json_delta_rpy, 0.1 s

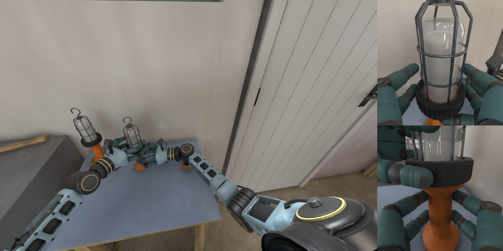R 616 -51 74, 49 87 -8, 87 -49 -1, 26, tips 18 -21 130, 19 21 130, -19 21 130, -19 -21 131. L 620 -48 150, 61 -78 -16, -79 -62 0, 61, tips 19 39 131, 19 -39 131, -19 -41 131, -19 43 131. Base. Camera 130 -42 581, 69 -38 -61, -48 -88 0

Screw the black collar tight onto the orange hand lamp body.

{"right": {"grip": 0.10}, "left": {"position": {"x": 0.4, "y": -0.3, "z": -0.1}, "rotation": {"roll": 0.0, "pitch": 0.0, "yaw": -3.4}, "ring": {"ring_x": 0.0, "ring_y": -1.4, "ring_z": 0.1}}}
